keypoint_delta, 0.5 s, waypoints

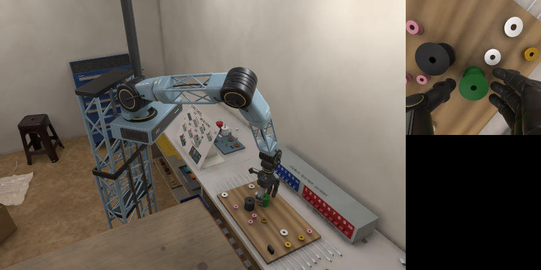R 299 1086 1103, -1 100 1, 60 0 80, 68, tips 0 -46 176, 30 44 178, 0 45 178, -30 45 178. Base. Camera 1156, -1 53 85, 100 2 0

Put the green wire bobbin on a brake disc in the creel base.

R500503500507501510493501490t500508500i500493500m500493500r500493500 B500500500
